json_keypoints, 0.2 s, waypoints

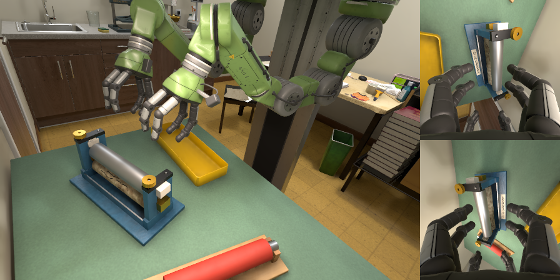R 658 -159 1059, 43 14 -89, -90 0 -44, 60, tips 18 -38 147, 18 38 146, -18 38 146, -18 -38 146. L 658 -3 1060, 43 -14 -89, 90 0 43, 60, tips 18 38 147, 18 -38 147, -18 -38 147, -18 38 147. Base. Camera 940 345 1336, -67 -50 -54, -65 75 11
{"right": {"points": [606.3, -176.0, 1166.0, 694.0, -158.9, 1076.5, 622.2, -158.9, 1041.7], "thumb": [18.4, -37.8, 146.5], "index": [18.4, 38.0, 146.4], "middle": [-18.4, 38.0, 146.4], "ring": [-18.4, -37.8, 146.4]}, "left": {"points": [606.0, 13.4, 1167.1, 693.5, -3.0, 1077.3, 621.6, -3.0, 1042.7], "thumb": [18.4, 37.9, 146.7], "index": [18.4, -37.9, 146.5], "middle": [-18.4, -37.9, 146.5], "ring": [-18.4, 38.0, 146.5]}, "base": [0.0, 0.0, 0.000]}

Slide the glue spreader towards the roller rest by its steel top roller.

{"right": {"points": [605.8, -173.8, 1166.8, 693.7, -156.8, 1077.4, 621.6, -157.0, 1042.4], "thumb": [18.4, -37.9, 146.5], "index": [18.4, 38.3, 146.4], "middle": [-18.4, 38.3, 146.4], "ring": [-18.4, -38.2, 146.5]}, "left": {"points": [605.6, 15.1, 1167.0, 693.3, -1.5, 1077.4, 621.3, -1.5, 1042.6], "thumb": [18.4, 37.7, 146.8], "index": [18.4, -38.3, 146.5], "middle": [-18.4, -38.3, 146.5], "ring": [-18.4, 38.3, 146.5]}, "base": [12.9, -39.2, 0.064]}
